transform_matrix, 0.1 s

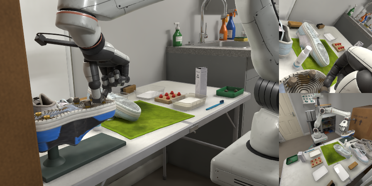R 446 348 857, 6 -11 -99, 46 -88 13, 1, tips 24 49 154, 26 81 157, 9 61 99, -14 57 89, -30 57 79. Base. Camera -164 844 1072, 66 -71 -24, -73 -68 -3
matrix: 0.884 0.464 0.057 0.446 0.467 -0.877 -0.115 0.348 -0.004 0.128 -0.992 0.857; gripper: 0.001; thumb: 0.024 0.049 0.154; index: 0.026 0.081 0.157; middle: 0.009 0.061 0.099; ring: -0.014 0.057 0.089; little: -0.030 0.057 0.079
base: 0.000 0.000 0.000

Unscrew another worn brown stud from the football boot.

matrix: 0.739 0.669 0.083 0.447 0.674 -0.732 -0.098 0.347 -0.004 0.129 -0.992 0.857; gripper: 0.000; thumb: 0.025 0.058 0.150; index: 0.028 0.071 0.152; middle: 0.009 0.061 0.095; ring: -0.014 0.058 0.085; little: -0.029 0.057 0.077
